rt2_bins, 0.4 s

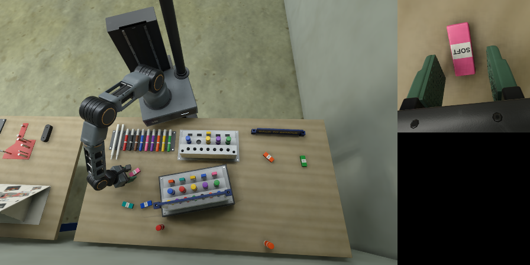R 412 -242 888, -17 48 -86, 94 34 0, 50. Base. Camera 713 121 1934, -38 4 -92, 26 96 -6

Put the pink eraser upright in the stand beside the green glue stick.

0 126 131 124 128 128 128 166 128 128 128
